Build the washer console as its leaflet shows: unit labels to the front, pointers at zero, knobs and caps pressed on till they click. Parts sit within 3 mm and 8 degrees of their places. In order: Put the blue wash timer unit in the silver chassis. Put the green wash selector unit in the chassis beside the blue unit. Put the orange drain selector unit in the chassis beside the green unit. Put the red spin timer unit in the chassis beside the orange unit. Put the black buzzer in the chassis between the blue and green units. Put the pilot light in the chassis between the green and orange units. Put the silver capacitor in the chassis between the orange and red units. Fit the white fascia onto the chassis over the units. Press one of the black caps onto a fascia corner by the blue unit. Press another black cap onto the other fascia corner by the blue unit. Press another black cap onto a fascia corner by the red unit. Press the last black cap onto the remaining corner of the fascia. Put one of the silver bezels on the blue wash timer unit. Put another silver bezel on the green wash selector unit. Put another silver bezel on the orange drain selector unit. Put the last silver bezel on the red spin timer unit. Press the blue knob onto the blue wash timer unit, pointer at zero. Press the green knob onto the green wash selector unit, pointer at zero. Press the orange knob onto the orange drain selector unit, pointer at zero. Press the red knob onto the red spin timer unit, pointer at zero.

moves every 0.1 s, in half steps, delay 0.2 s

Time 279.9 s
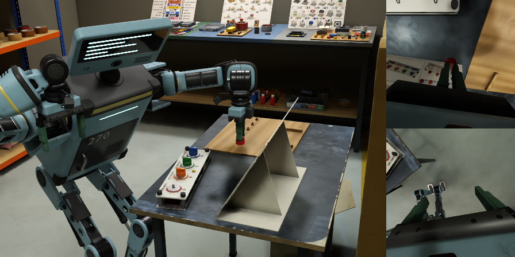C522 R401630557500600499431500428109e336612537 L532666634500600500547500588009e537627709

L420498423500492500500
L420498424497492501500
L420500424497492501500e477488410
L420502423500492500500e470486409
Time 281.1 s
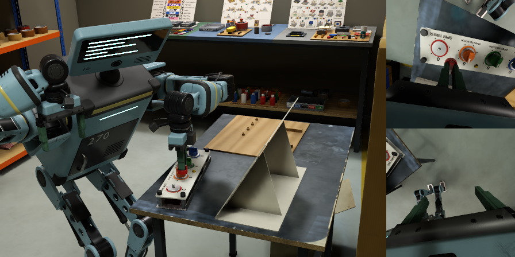C522 R401630557500600499431500428109e336612537 L481668584500600501529499596009e518624650

L494514493
hold
hold
hold
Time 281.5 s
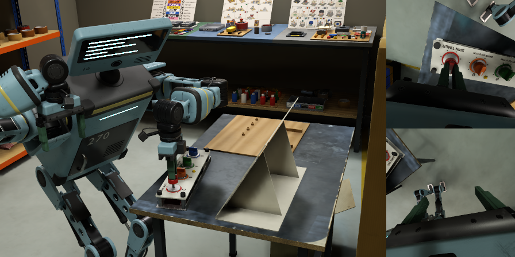C522 R401630557500600499431500428109e336612537 L475672578500600500527500596009e513626645

L500502500
L502504501
L502508501
L500508500
L500508500
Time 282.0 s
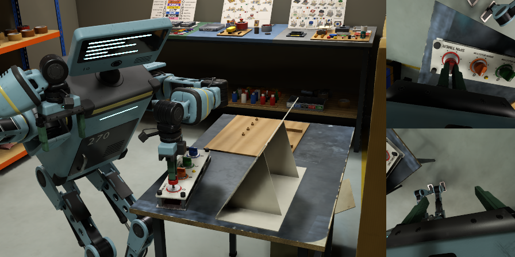C522 R401630557500600500431500428109e336612537 L475673578500600500527500596009e513626645

L500508500
L500510500
L500510500
L500508500
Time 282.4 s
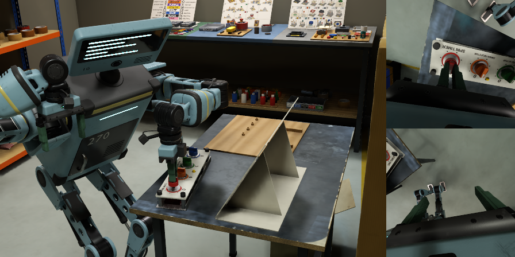C522 R401630557500600500431500428109e336612537 L475674578500600500527500596009e513627645

L500508500
L500510500
L500512500
L501514498
